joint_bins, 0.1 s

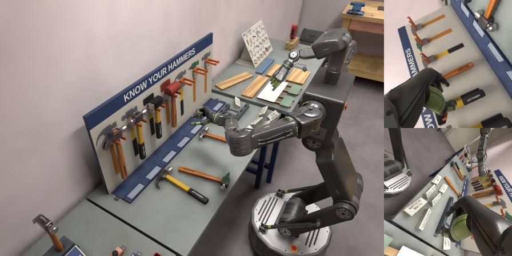R joints 46 98 -62 113 129 -51 -100, 356 -374 200, 35 0 -94, 0 100 0, 17, tips 15 25 124, 16 69 125, 6 44 75, -10 40 66, -21 39 60. L joints 88 58 -111 116 -12 -52 27, 588 253 256, 82 50 -28, -52 85 -2, 24, tips 15 -20 125, 15 -75 125, 6 -44 74, -10 -40 66, -22 -39 59. Torso joints 446. Base. Camera -79 1291 1186, 43 -66 -62, -85 -53 -2

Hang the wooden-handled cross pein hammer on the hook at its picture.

128 128 128 128 128 128 128 44 128 128 128 128 128 128 128 128 128 128 128 128 128 128 128 123 123 132 131 139 104 134 45 128 136 129 127 121 129 128 128 129 128 128 130 128 128 130 128 128 128 128
